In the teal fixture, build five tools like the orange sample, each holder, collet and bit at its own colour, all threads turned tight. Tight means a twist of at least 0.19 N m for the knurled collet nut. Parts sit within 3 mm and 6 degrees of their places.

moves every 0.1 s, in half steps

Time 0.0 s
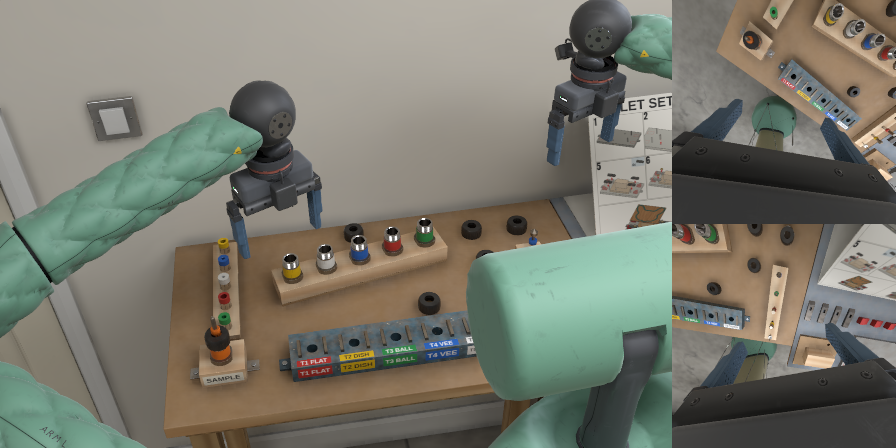C539 R594682514500600500586500551110e706657464 L471683467500600500586500551110e381647381

R499496496 L499498496
B496500494
B486500479
B474501461
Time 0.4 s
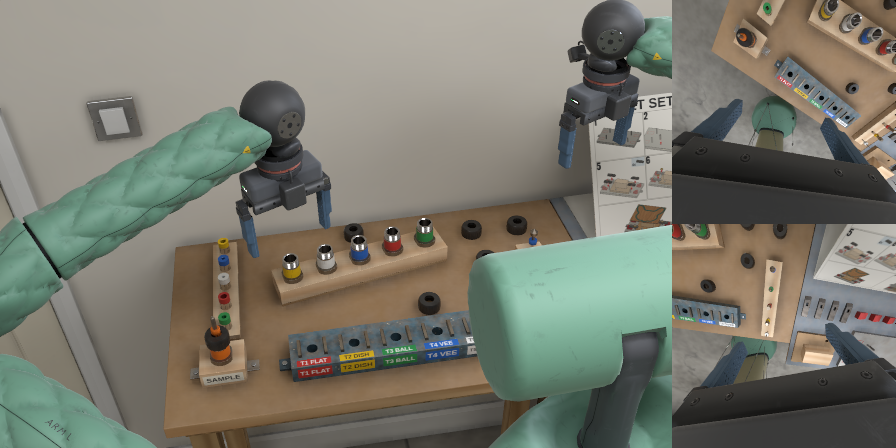C539 R602683510501600499588500548110e710657458 L477685468500600499588500548110e383647383

B466502448
B462502443
B466501448
B475501462
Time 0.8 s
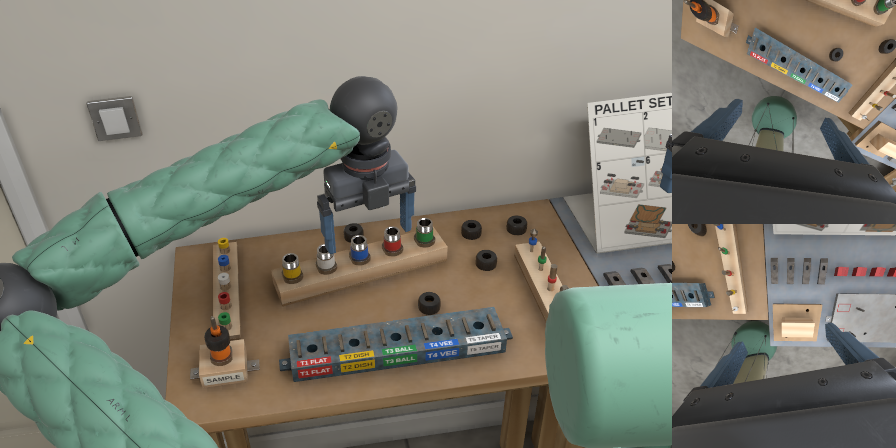C539 R636682487499600500594501534110e734658421 L506682464499600500594501534110e399647396

B487500479
hold
hold
L504496497
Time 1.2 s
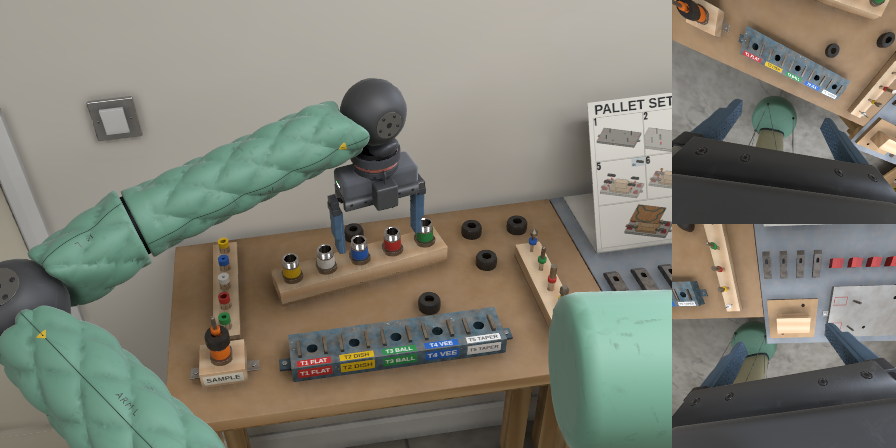C539 R638683486500600499595500532110e738656413 L508685466500600499595500532110e403648399

R508494488
hold
hold
hold
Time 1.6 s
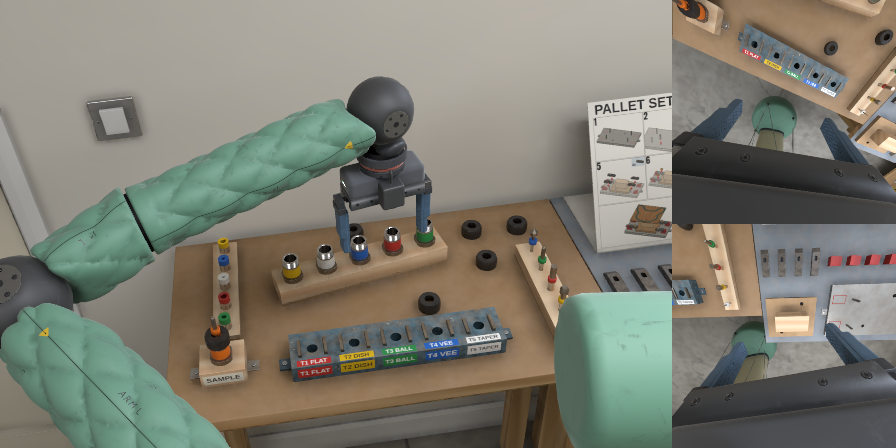C539 R640682484500600500595500532110e739658412 L509683464500600500595500532110e403647399

hold
hold
hold
R488502502 L494502503
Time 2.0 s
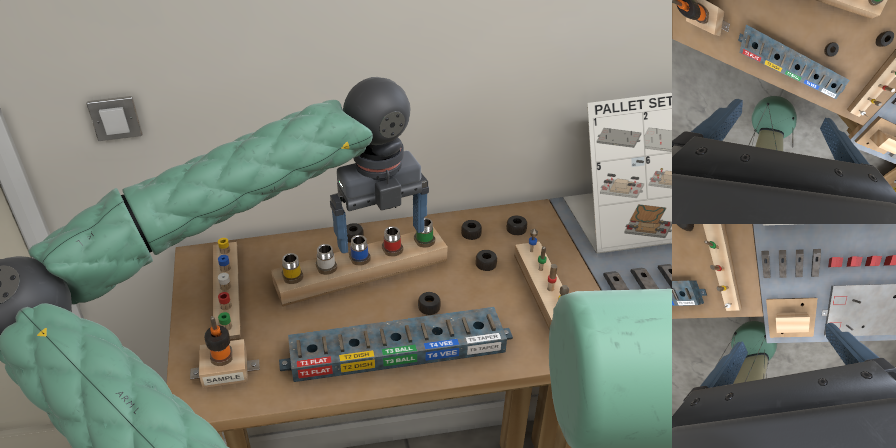C539 R639683485500600500595500532110e738657413 L509684465500600500595500532110e403647399

R471508511 L484512515
R443520526 L467530534
R423530537 L456544550
R408536546500502500500e437430573 L448552563500502500500
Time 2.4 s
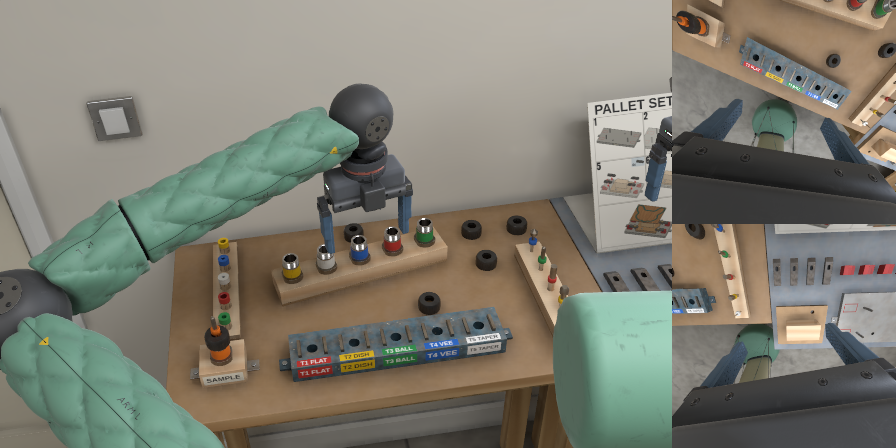C539 R627688491500600499595500532110e732650420 L502691473500600499595500532110e402652399

R406538546 L446554566500502500460
R406536546 L446554566502502500460
R404538546502500500460 L446556564502502500460e504534512
R402538547502502502460 L446556566e506530513
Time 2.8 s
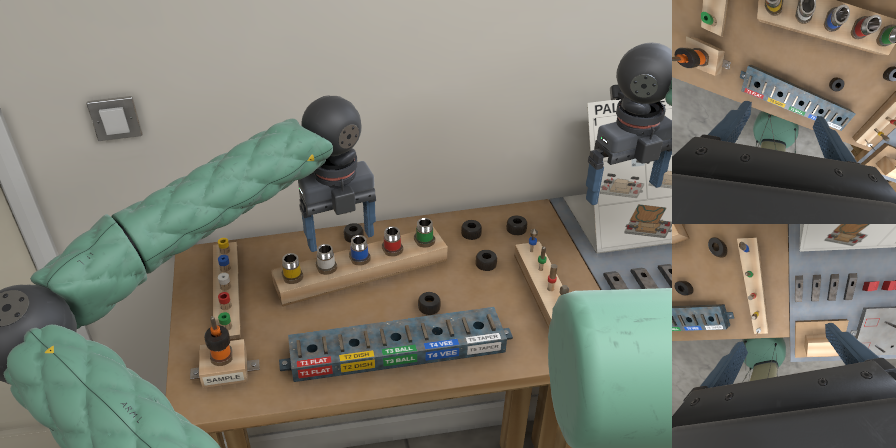C539 R608696502501600499595500531109e719638435 L491703488500600499595500530077e401659399

R401538549502502502460 L444556568502502502466
R403538549502502502460e400470582 L444558566
R403538549502500500474e397474578 L444558566502502500500
R405538548e395484576 L446558566
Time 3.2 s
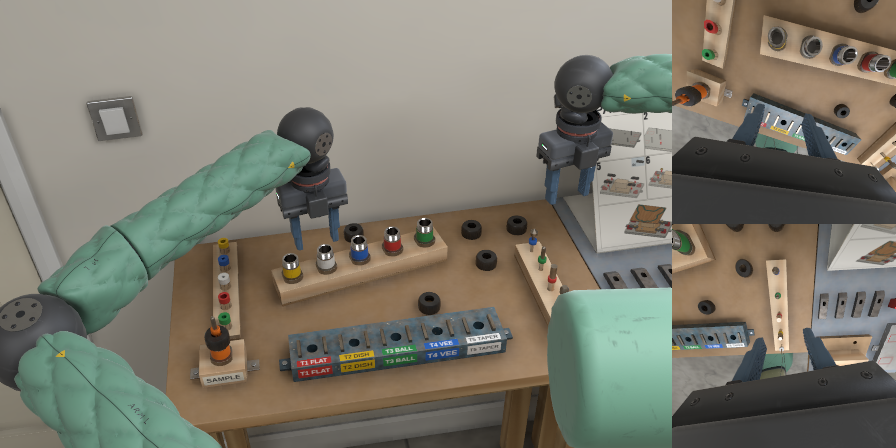C539 R588705512501600500595500530052e700631450 L480715502500600499596500529053e402665401

R403540549e393494575 L446558566
R406538546500502502500e394502570 L449558561502502500500
R404538546e390508569 L451562559
R405538548502502502500e387512565 L458558550
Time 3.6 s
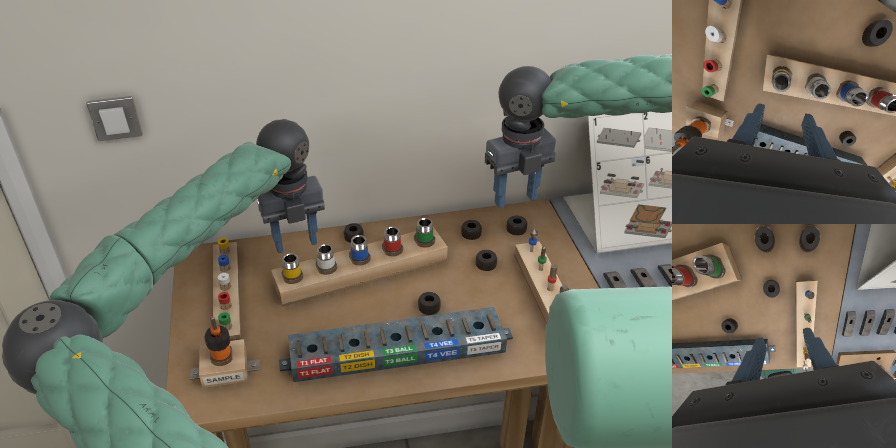C539 R569714523500600499596500529052e681630463 L469728515501600500596500528053e405671405

R403542549e385518562 L468552540500502502500
R406542546e386526558 L479536522
R408542546e385532554 L491522510
R410542545502502500500e385540550 L498510500502500500500
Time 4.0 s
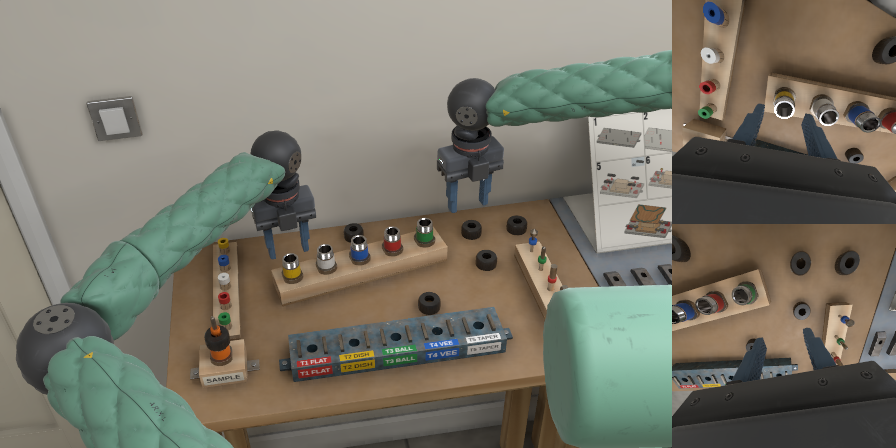C539 R549724533500600500596500529052e660632473 L466736520500600499596500527053e407675407

R410544543e384546546
R421546539e395546538
R437542533e412542529
R459534521500502502500e431540524
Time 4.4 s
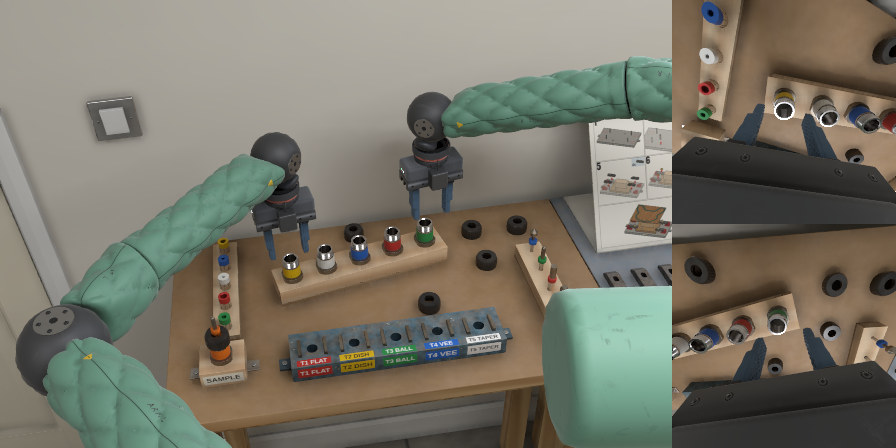C539 R534734541501600500596499528052e641639480 L466736520500600500596500527053e407675407

R479522510
R494510503
hold
hold
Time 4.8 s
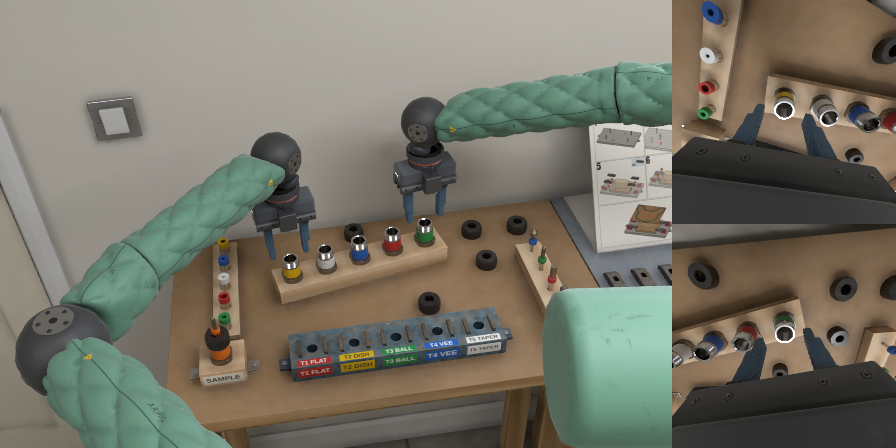C539 R532736542500600500596500527052e638641481 L466736520500600500596500527053e407675407

hold
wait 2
R501496496 L502496498
R503494495 L501494496
hold
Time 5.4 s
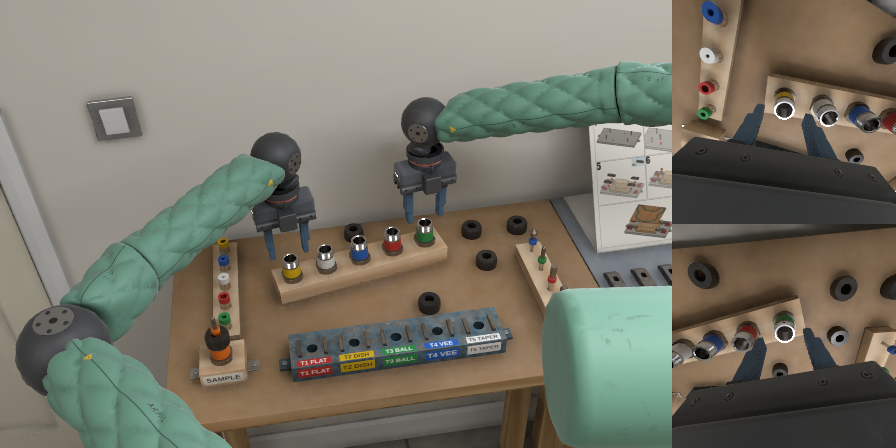C539 R532736542500600500596500527052e638641481 L466736520500600500596500527053e407675407

hold
hold
L502504500
L502512502
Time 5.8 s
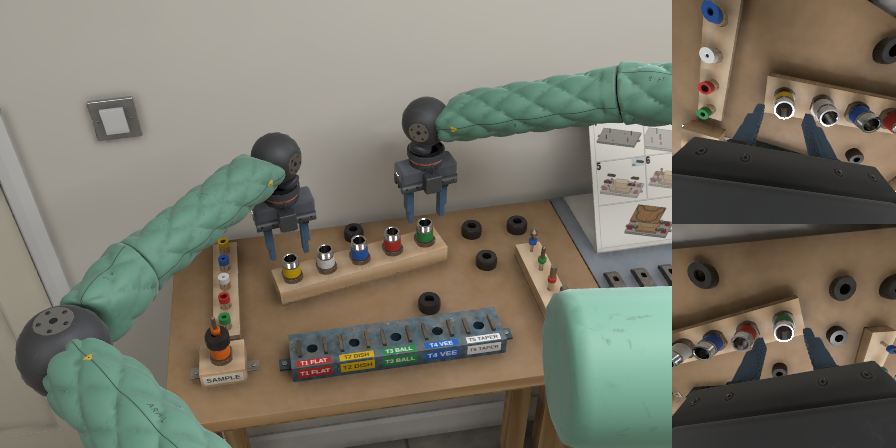C539 R532736542500600500596500527052e638641481 L466737520500600500596500527053e407675407

L502522500
L500530498
L500536498
L500534498
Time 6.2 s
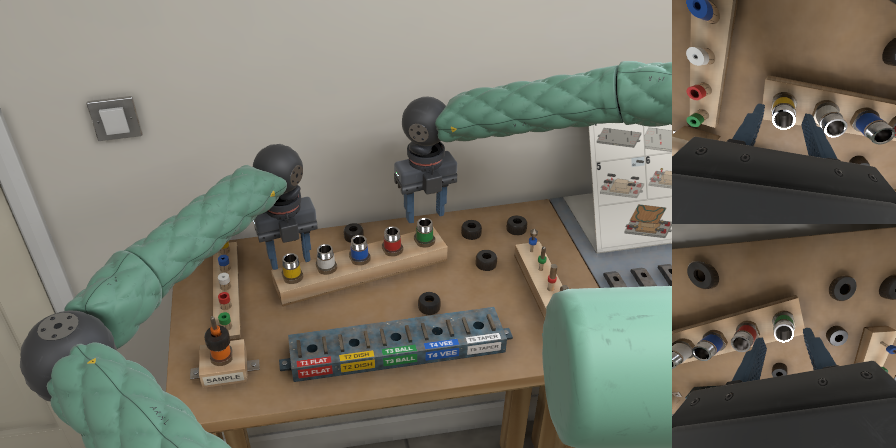C539 R532736542500600500596500527052e638641481 L466744520500600500596500527053e407679407

L502528498
L502516498
L502506498
hold
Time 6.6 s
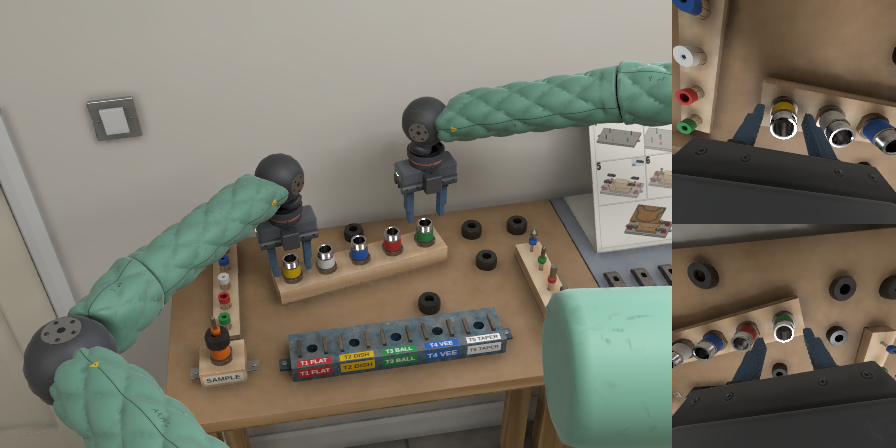C539 R532736542500600500596500527052e638641481 L466747520500600500596500527053e407681408

hold
L500496498500500500460
L500496500500500500460
L500496500500500500460
L502496498502500500460
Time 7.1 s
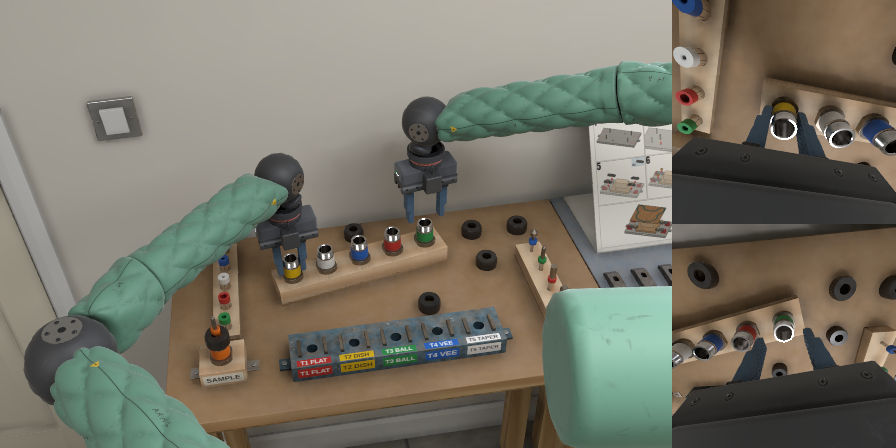C539 R532736542500600500596500527052e638641481 L466747520500600500596500527034e407681408

L502496498502500500467
hold
hold
hold
L500484498
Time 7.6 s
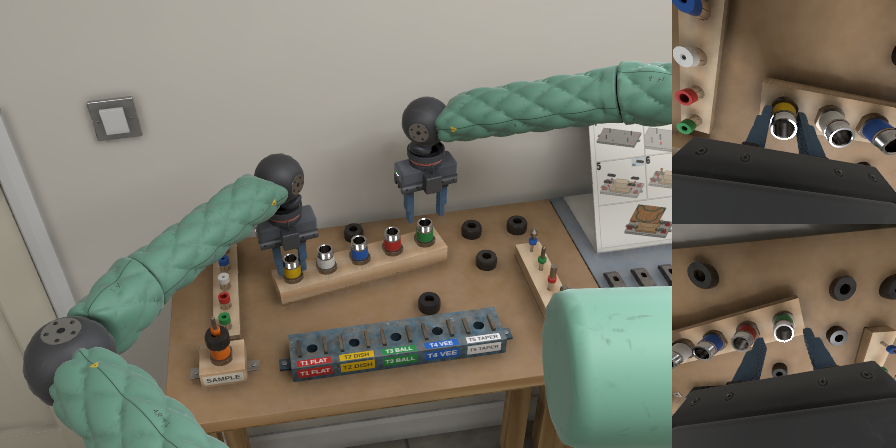C539 R532736542500600500596500527052e638641481 L466747520500600500596500527034e407681407

L500468498
L502446498500500500500
L503430493
L510426484500502500500
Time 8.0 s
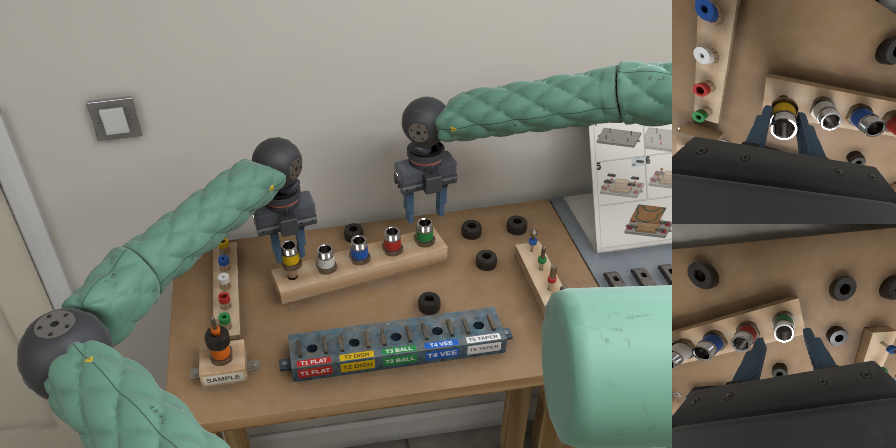C539 R532736542500600500596500527052e638641481 L466737520500600500596500527034e407677407

L518434473500506500500
L532448450500508500500
L545462430500508500500
L555478416500510500500e488494486
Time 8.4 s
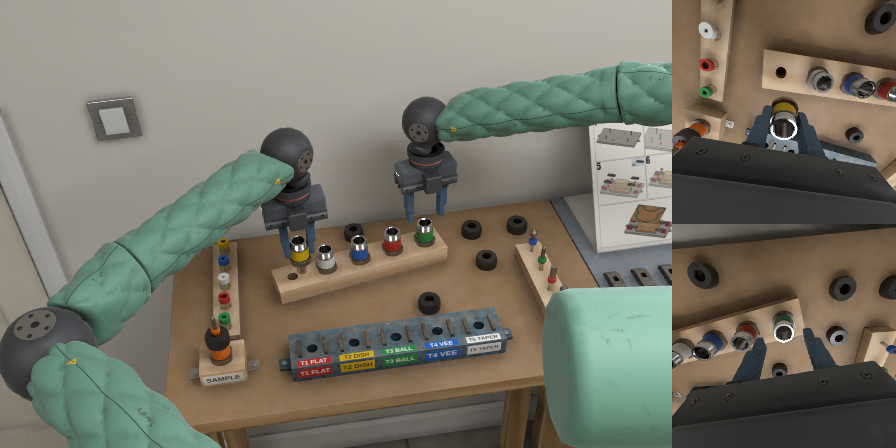C539 R532736542500600500596500527052e638641481 L473728509500600501598500522034e403673403

Re481516507 L560488409498510500500e488498486
L558498409498510500500e488504486
L560502411500510500500
L558514409498510500500
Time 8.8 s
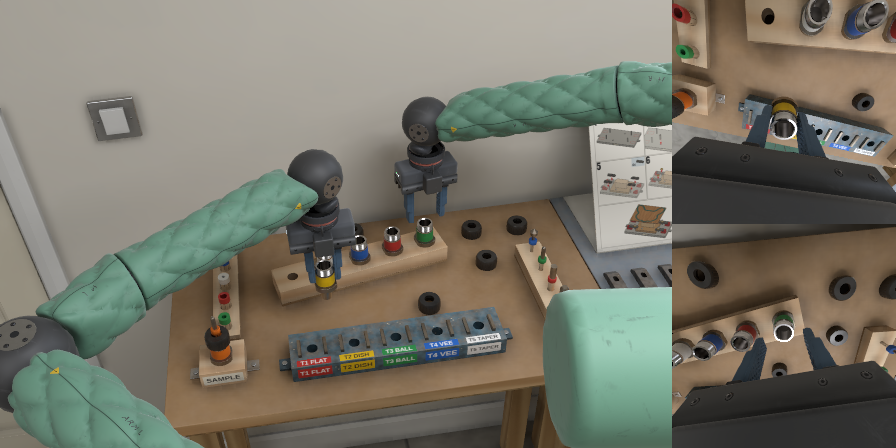C539 R533736542500600500596500527052e638641481 L485729491499600501599500515034e399671399

L557514414498510500500
L549520427500508498500
L539524441500506498500
L524524462
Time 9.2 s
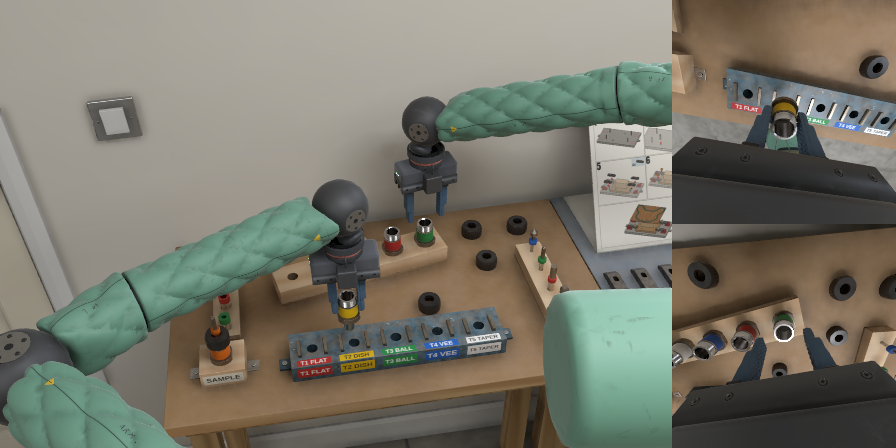C539 R532736542500600500596500527052e638641481 L494733477500600500600500509034e397674396

L513518480498504500500
L505510493
hold
hold
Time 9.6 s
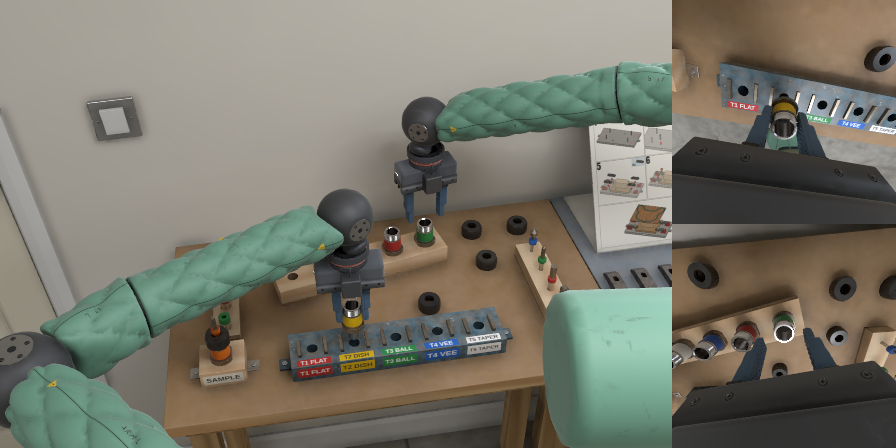C539 R532736542500600500596500527052e638641481 L495736476500600499600500508034e397676396

hold
R502502498 L500500498
R502510500 L500506498502498500500
R500522500 L500514498
R500532500 L502520498
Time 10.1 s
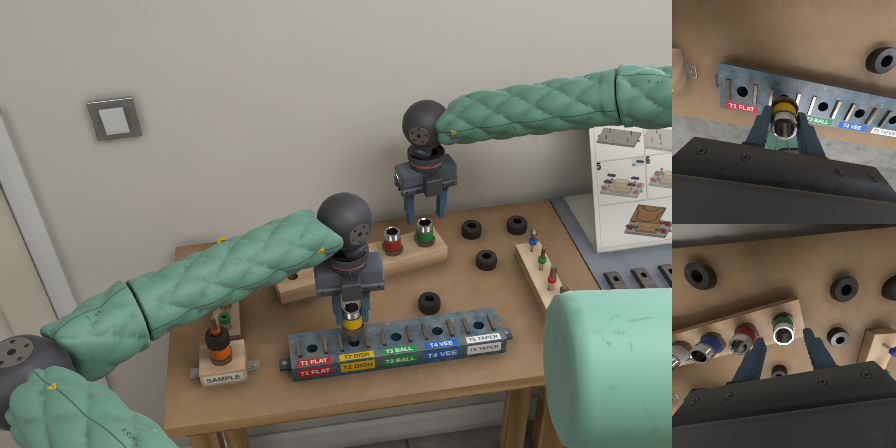C539 R532738542500600500596500527052e638642481 L495738476500600500600500509034e397677396

R502536498 L502526498
R502536498 L502530498e510518511
R500526498 L500530498e505516505
R499518496502500500460 L500526498
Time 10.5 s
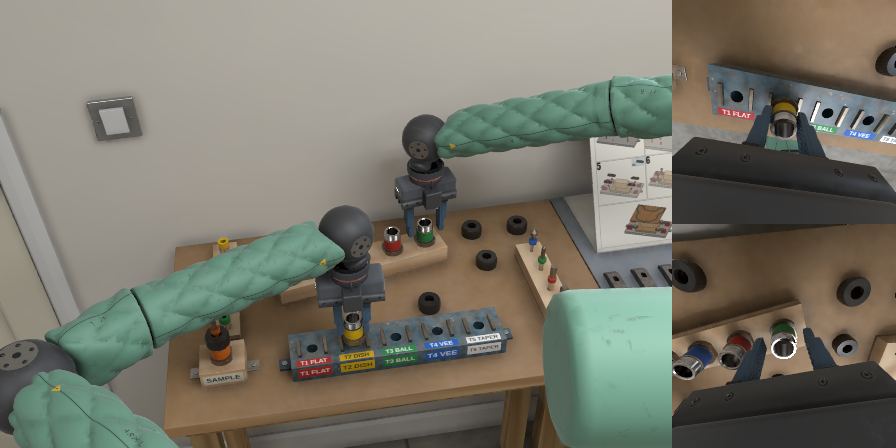C539 R532746542500600500596500527052e637646482 L495745476500600500600500509034e397679396

R499506496502500500460 L500518498
R501500496500500500460 L502510498
R502494500500500500464
hold
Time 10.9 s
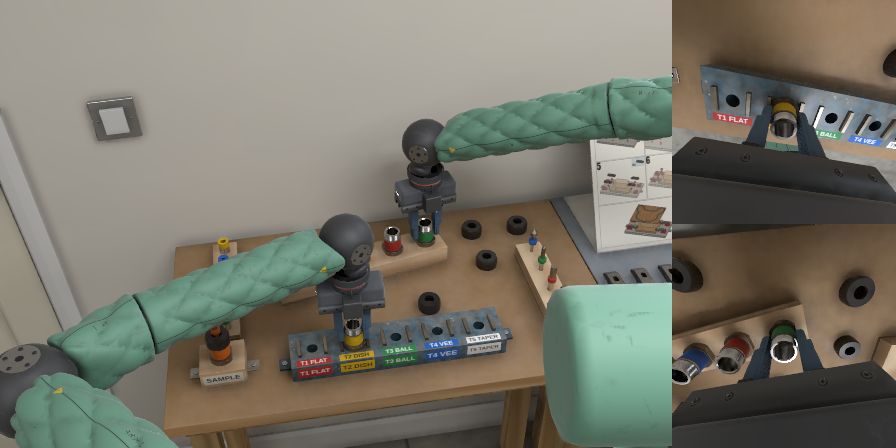C539 R533747542500600500596500527033e637646483 L495748476500600500600500509034e397681396

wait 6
R499492496
hold
hold
hold
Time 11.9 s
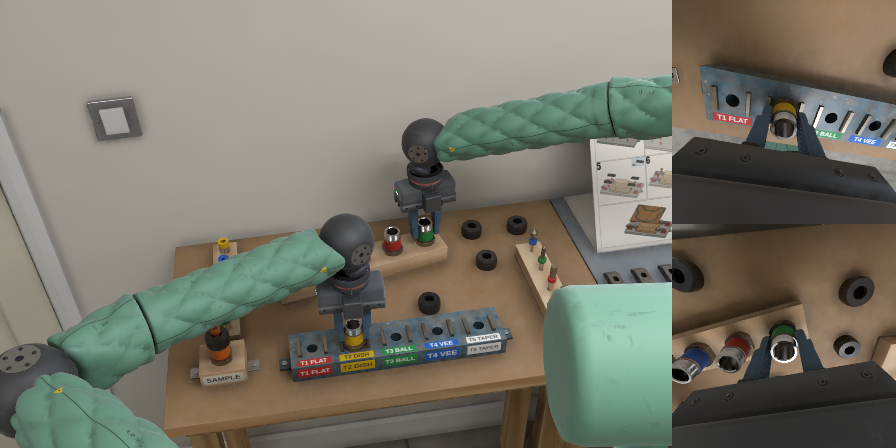C539 R532747542500600500596500527033e636646483 L495748476500600500600500509034e397681396

R502482498 L500498498500500500519
R502468498 L500496498
R502446498
R499432494
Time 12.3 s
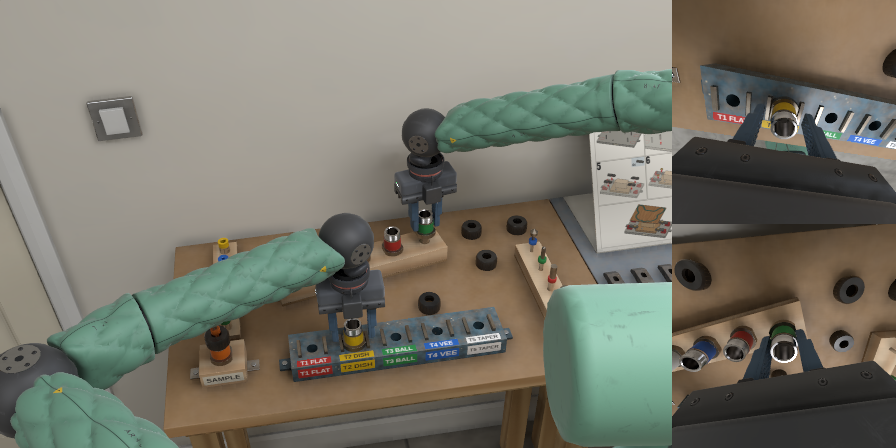C539 R532740542500600500596500527033e638644482 L495748476500600500600500509053e397681396

R495430483500502500500 L502498498
R492440463500504500500e491476495 L502496498
R483454436500506500500e491472493 L502484498
R475462413500508500500e491474493 L500466498
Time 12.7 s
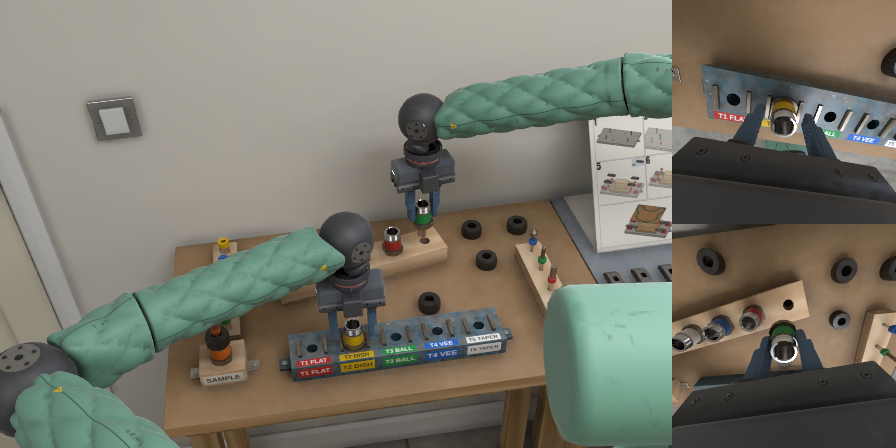C539 R530729533500600501597500524033e639636480 L495746476500600500600500509053e397681396

R471478399500508500500e489482496 L497438496
R470486395498508500500e486486498 L493416495502498502500
R472494395498508500500e480488499 L474412490502496502500
R472498393498508500500 L451420484500494500500
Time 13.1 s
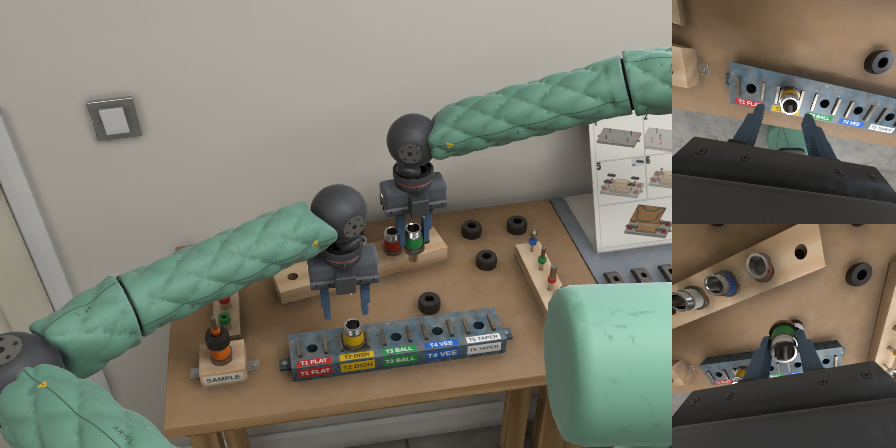C539 R524727512500600500598500519033e639630478 L491731474499600501599501511053e395673394

R470502395500508500500 L423440474498492498500
R468504394500508500500 L403450467500490500500
R471508397500508500500e462492502 L394468463500490500500
R473512401500508500500e458494503 L395474465500490500500
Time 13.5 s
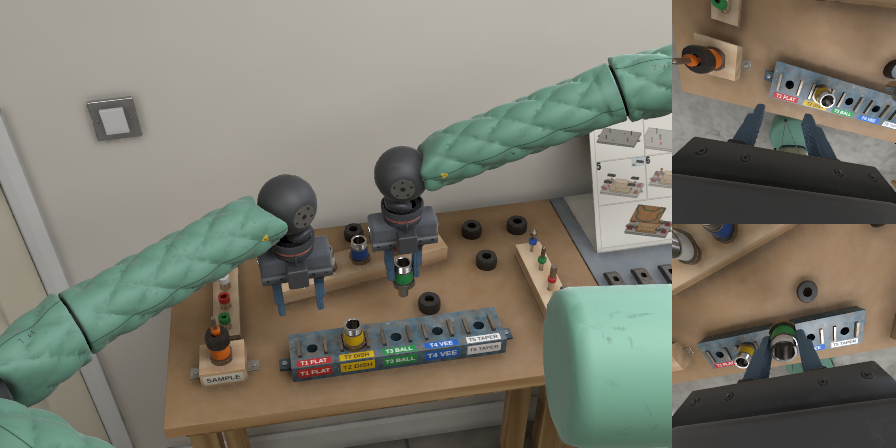C539 R518730491500600501599500513033e635626477 L472722468500600501599500517053e386670379

R477518413498508500500e458500505 L402476470498492500500
R482522430498506500500 L418480473498492502500
R491522457 L444486481
R498518478500502500500 L465490488500496502500
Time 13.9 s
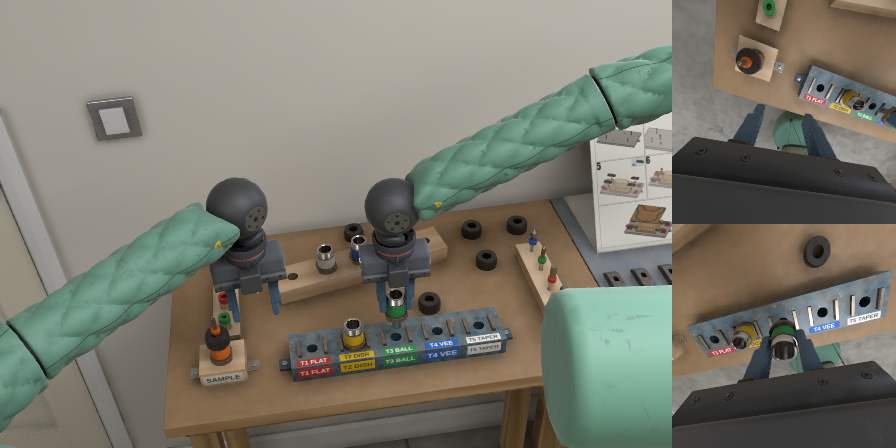C539 R514735478500600500600500509033e629625477 L456719463500600500598500522053e379669365

R501508494 L487492494
L497496496500500500500
R502494498
hold
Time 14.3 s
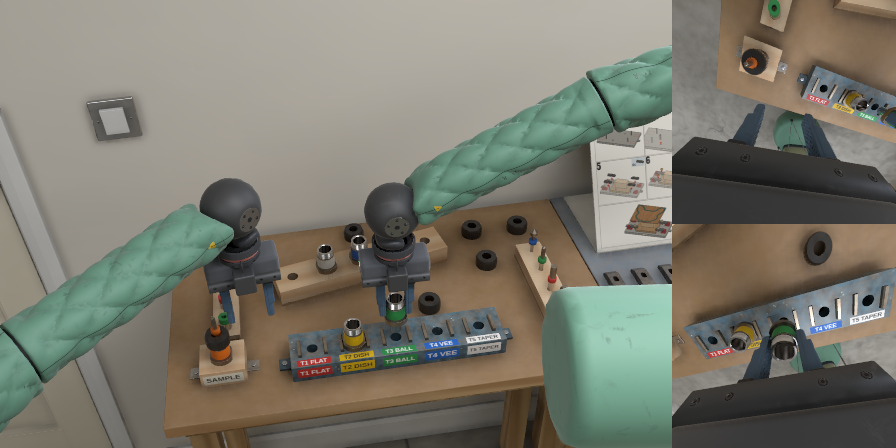C539 R514736478500600500600500509033e628626477 L455719463500600500598500522053e378669363

L502496500
R503500495
R503506493500502502500
R503514495
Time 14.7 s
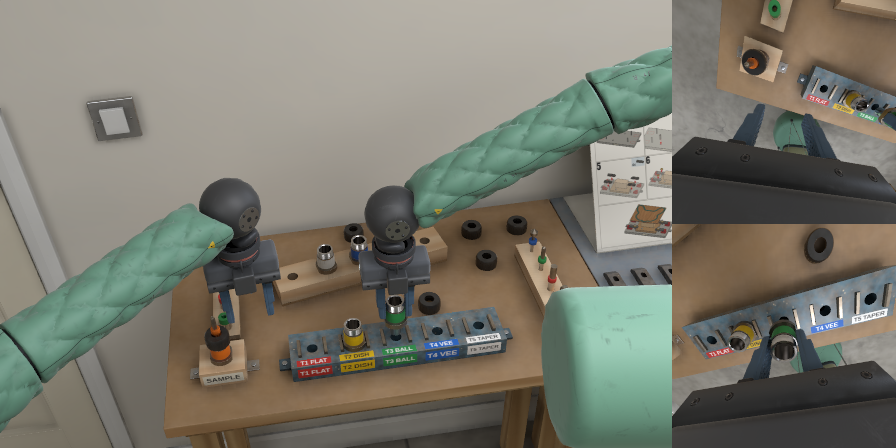C539 R514737477500600500600500508033e628626478 L455719463500600500598500522053e378669363

R504520497
R502526500
R502530498e479524510
R502530498
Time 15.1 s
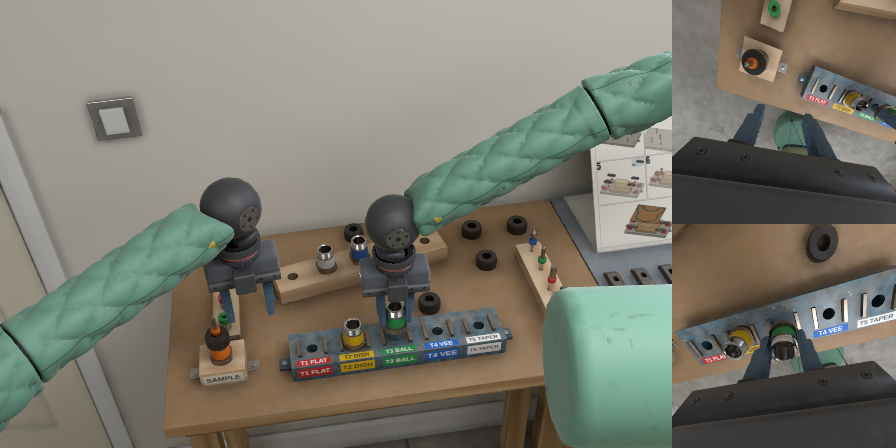C539 R514742478500600501600500508034e627628478 L455719463500600500598500522053e378669363

R503538495
R504536497
R504538497
R504540497
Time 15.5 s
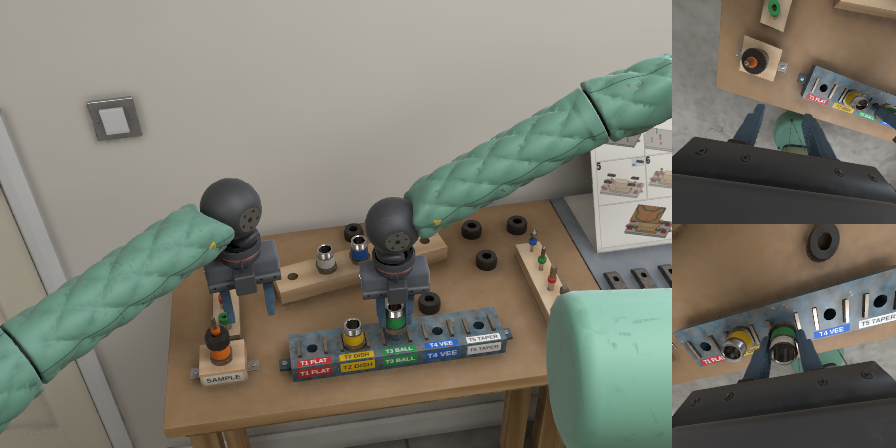C539 R514742477500600501600500508033e626629479 L455719463500600500598500522053e378669363

hold
hold
hold
R504526497
R504514497
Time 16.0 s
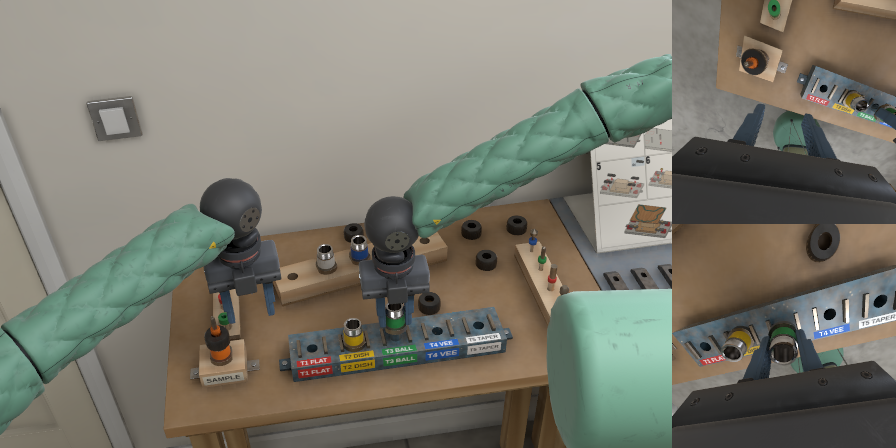C539 R514742478500600500600500508033e626629479 L455719463500600500598500522053e378669363

R504500497
R504490497
R503488495
hold
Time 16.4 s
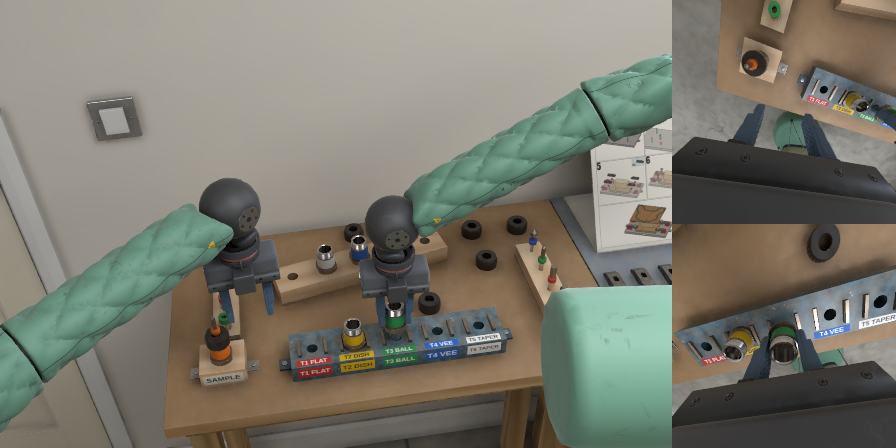C539 R513742478500600500600500508033e627629479 L455719464500600500598500522053e378669363

R505490495
hold
R502496500
hold
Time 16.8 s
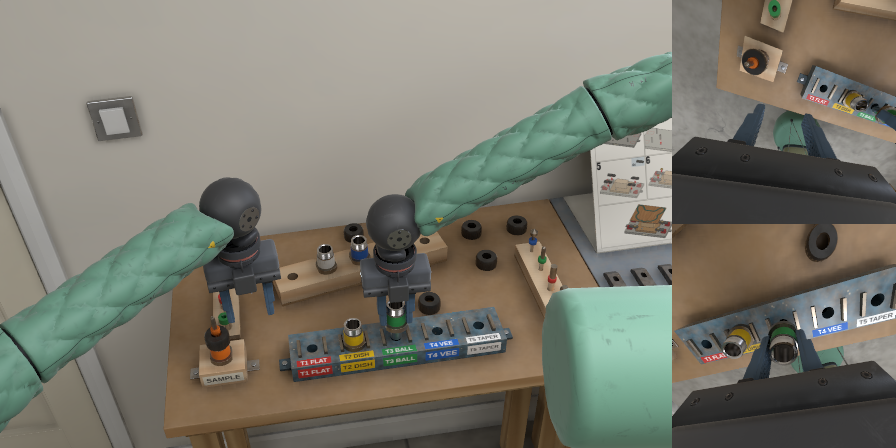C539 R514741477499600500600501508033e628629479 L455719463500600500598500522053e378669363

R502498500
R502500500
hold
hold
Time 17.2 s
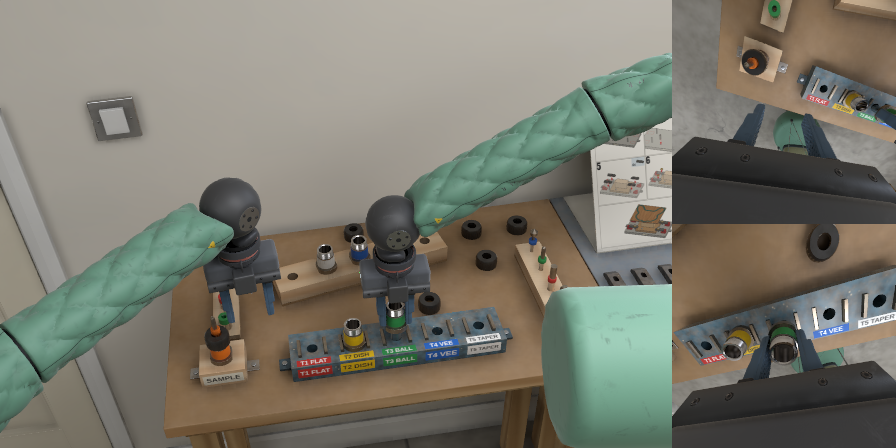C539 R514741477500600500600500508033e627629479 L455719463500600500598500522053e378669363

hold
R504496499502500500500
R504494499506500501500e486496498
R502494500508500501500
R502496500
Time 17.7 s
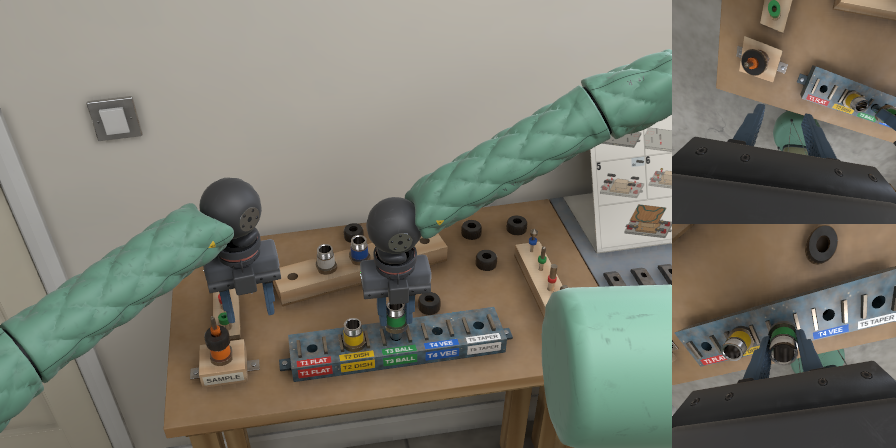C539 R514741478499600503600500508033e626627478 L455719463500600500598500522053e378669363

R502500500
R504502499
R502504500
R502506500
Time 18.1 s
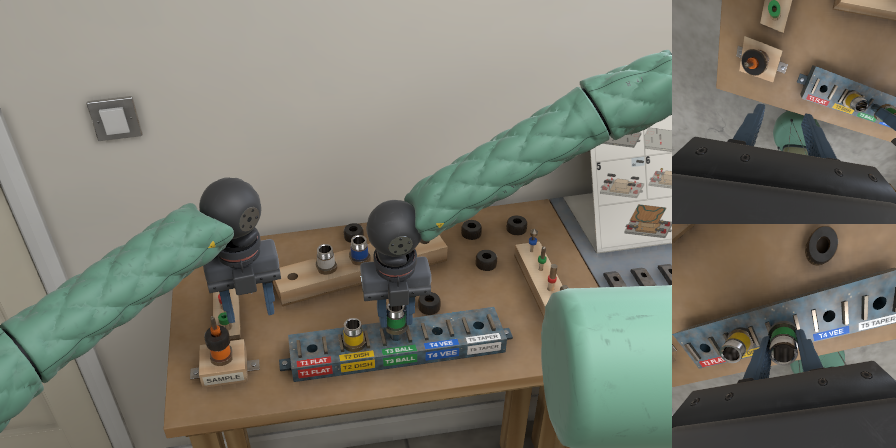C539 R514742478499600504600500508033e626627478 L455719463500600500598500522053e378669363

R502508498
R502508498
R502508498
R504508497
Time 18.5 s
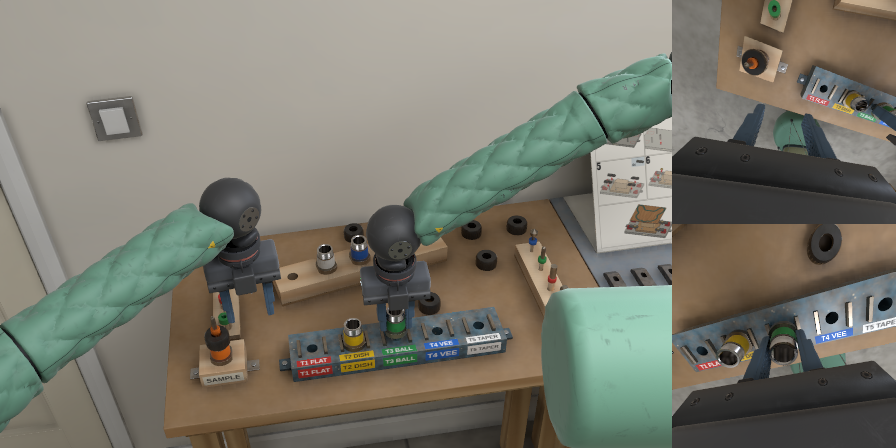C539 R514745478500600504600500508033e625629479 L455719463500600500598500522053e378669363

R504508497
R502506500
R502506500
R502506498
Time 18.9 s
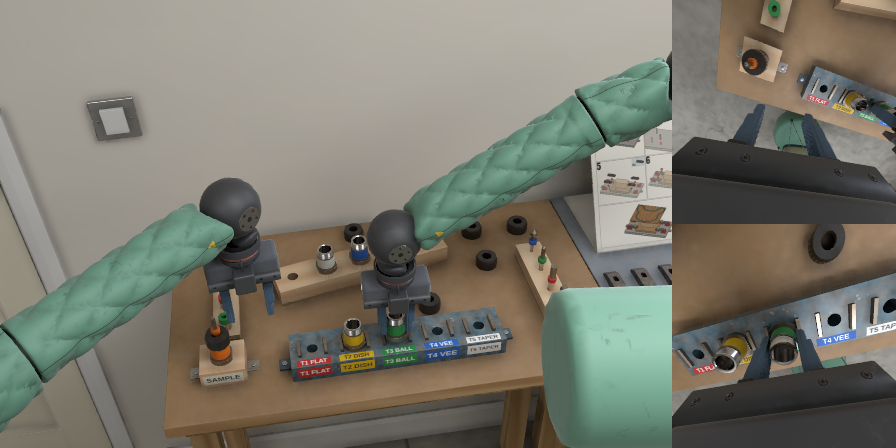C539 R514747478500600504600500508033e625630479 L455719463500600500598500522053e378669363

R504508497
R502506498
R502504500
hold
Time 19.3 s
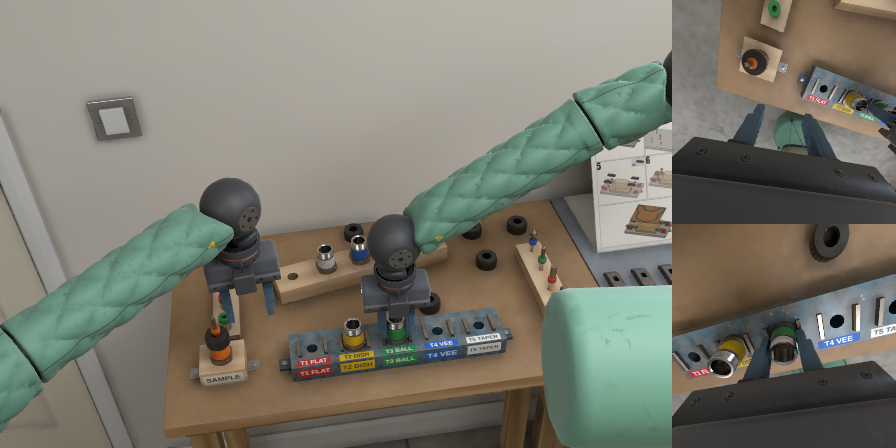C539 R514749478500600504600500508033e624631480 L455719463500600500598500522053e378669363

R504498497
hold
hold
hold
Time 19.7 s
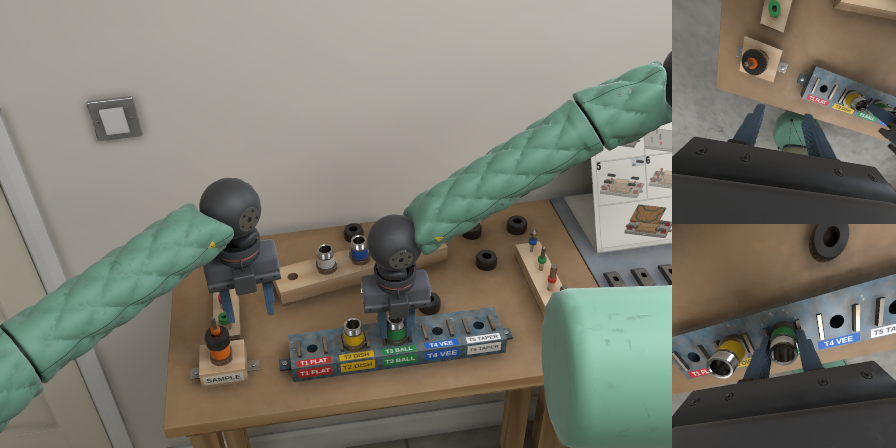C539 R514749478500600504600500508033e624631480 L455719463500600500598500522053e378669363

R502500500500500500519 L498500512e507500517
R502498498498500500500 L493504530e510498525
Re490510504 L485512557
L479518579
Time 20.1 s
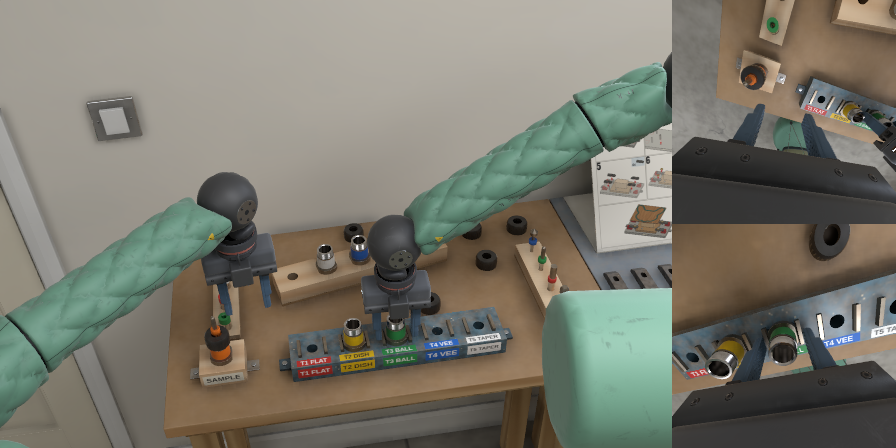C539 R514750478500600503600500508052e624632480 L452721471500600500598500522053e380668366

L473520596
R504498499 L470526602500500500485
R504484499 L470524602
R504466497 L470522602
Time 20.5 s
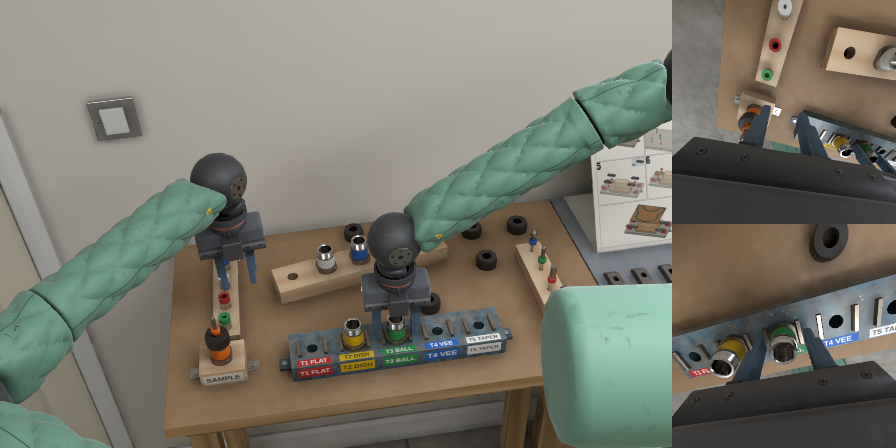C539 R514748478500600503600500508052e624631479 L446727493500600499598500522038e386671379

R501442496 L470522602
R500426500 L470522602
R494424511498496500500e503482491 L470524602
R485434529498494500500 L470526602e562516583
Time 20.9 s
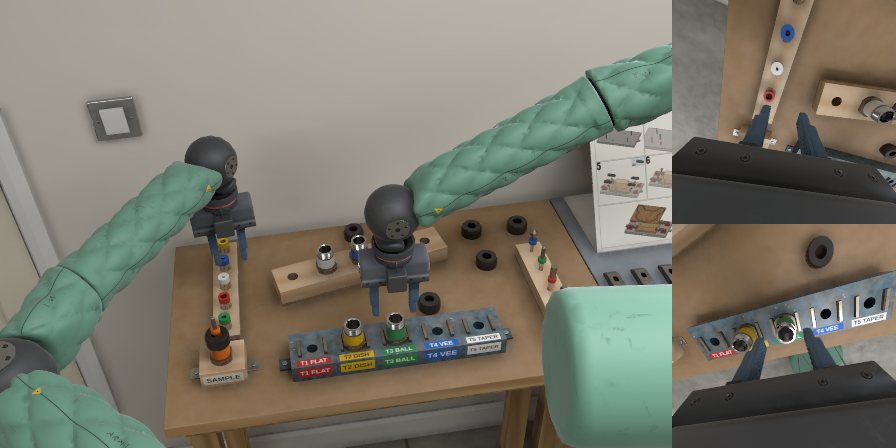C539 R513734479499600502600500510052e628625477 L439732514500600499598500522038e394674393

R466452552498492498500 L470528602
R451464573500492500500 L468528603
R443482586500490500500 L470532602
R442492591500490500500e436544517 L470532600
